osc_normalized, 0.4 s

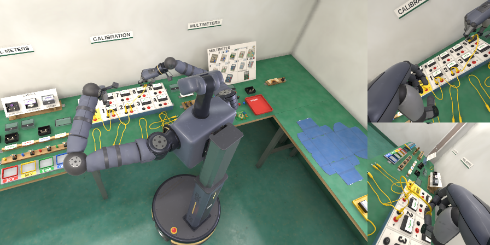R 551 -34 263, 21 25 -94, 36 88 31, 1, tips 18 34 106, 19 56 109, 6 45 62, -10 43 56, -22 42 51. L 470 244 372, -8 -19 -98, -92 38 0, 13, tips 18 -27 107, 17 -67 108, 6 -43 74, -10 -40 66, -22 -39 60. Base. Camera -406 582 1343, 43 -45 -78, -65 -76 8

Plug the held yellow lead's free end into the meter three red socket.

[0.010, -0.077, -0.074, 0.064, 0.272, -0.345, 1.00, 0.000, 0.000, 0.000, 0.000, 0.000, 0.000, 0.000, 0.000, 0.000, 0.000, 0.000, 0.000, 0.000, 0.000, 0.000, -0.003, 0.002, 0.002, 0.000, 0.000, 0.000, 0.72, 0.000, 0.000, 0.000, 0.000, 0.000, 0.000, 0.000, 0.000, 0.000, 0.000, 0.000, 0.000, 0.000, 0.000, 0.000, 0.000, 0.000, 0.000]
